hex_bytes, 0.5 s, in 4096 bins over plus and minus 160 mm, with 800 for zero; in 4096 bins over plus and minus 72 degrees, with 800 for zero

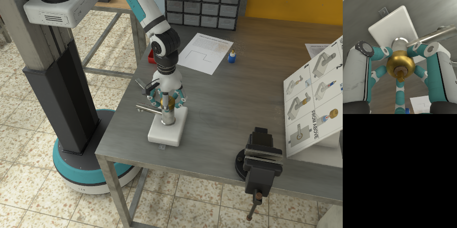R -29 734 722, 0 100 0, 11 0 99, 56, tips 0 -35 145, 34 -11 145, 22 29 145, -20 29 145, -34 -11 145. Base. Camera 878, -2 74 67, 100 2 0

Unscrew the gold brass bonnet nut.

8028017FE8007FEE54A64800800800800800800800800800800800800800800800800800800
